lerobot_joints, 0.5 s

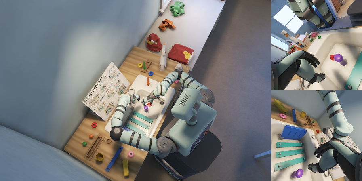R joints 77 32 -47 124 96 -109 80, 387 41 257, 1 0 -100, 62 78 1, 31, tips 12 18 105, 18 61 105, 3 61 105. L joints 96 54 -89 94 138 -53 -31, 500 61 173, 0 0 -100, 0 100 0, 30, tips 12 -18 104, 18 -60 105, 3 -60 105. Torso joints 230. Base. Camera -29 454 1597, 37 -29 -88, -71 -70 -8
{"right_j1.pos": 77.4, "right_j2.pos": 31.8, "right_j3.pos": -46.6, "right_j4.pos": 124.2, "right_j5.pos": 95.6, "right_j6.pos": -109.5, "right_j7.pos": 79.7, "right_grip.pos": 38, "right_thumb_x.pos": 12.5, "right_thumb_y.pos": 17.9, "right_thumb_z.pos": 104.9, "right_index_x.pos": 18.2, "right_index_y.pos": 61.4, "right_index_z.pos": 105.4, "right_middle_x.pos": 2.9, "right_middle_y.pos": 61.1, "right_middle_z.pos": 105.3, "left_j1.pos": 95.9, "left_j2.pos": 54.2, "left_j3.pos": -89.5, "left_j4.pos": 94.0, "left_j5.pos": 137.9, "left_j6.pos": -53.2, "left_j7.pos": -31.3, "left_grip.pos": 37, "left_thumb_x.pos": 12.1, "left_thumb_y.pos": -17.9, "left_thumb_z.pos": 104.3, "left_index_x.pos": 17.7, "left_index_y.pos": -60.4, "left_index_z.pos": 104.9, "left_middle_x.pos": 3.2, "left_middle_y.pos": -60.1, "left_middle_z.pos": 104.6, "t1.pos": 230.2, "forward.pos": 0.0, "left.pos": 0.0, "turn_left.pos": 0.0}

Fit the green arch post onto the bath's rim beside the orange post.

{"right_j1.pos": 81.3, "right_j2.pos": 42.3, "right_j3.pos": -44.2, "right_j4.pos": 119.0, "right_j5.pos": 99.9, "right_j6.pos": -113.2, "right_j7.pos": 90.0, "right_grip.pos": 38, "right_thumb_x.pos": 12.7, "right_thumb_y.pos": 18.2, "right_thumb_z.pos": 104.9, "right_index_x.pos": 18.1, "right_index_y.pos": 61.4, "right_index_z.pos": 105.3, "right_middle_x.pos": 3.0, "right_middle_y.pos": 61.2, "right_middle_z.pos": 105.2, "left_j1.pos": 95.9, "left_j2.pos": 54.2, "left_j3.pos": -89.5, "left_j4.pos": 94.0, "left_j5.pos": 137.8, "left_j6.pos": -53.2, "left_j7.pos": -31.3, "left_grip.pos": 37, "left_thumb_x.pos": 12.2, "left_thumb_y.pos": -17.8, "left_thumb_z.pos": 104.3, "left_index_x.pos": 17.6, "left_index_y.pos": -59.9, "left_index_z.pos": 104.9, "left_middle_x.pos": 3.2, "left_middle_y.pos": -60.1, "left_middle_z.pos": 104.6, "t1.pos": 230.4, "forward.pos": 0.0, "left.pos": -0.1, "turn_left.pos": 0.0}
